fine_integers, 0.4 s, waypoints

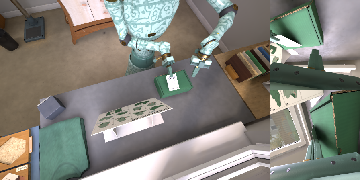R 470 49 113, 94 0 -34, -34 0 -94, 0. L 524 178 153, 43 -25 -86, 50 87 0, 0. Base. Camera 801 -311 872, -36 10 -93, 26 96 0
46985,4870,11333,-14598,14594,-10258,0,52419,17827,15273,6769,25388,-1859,0,0,0,0

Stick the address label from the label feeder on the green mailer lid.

46302,4895,9143,-14605,14596,-10243,92,54840,10187,13100,6814,25380,-1816,124,7,-9,0
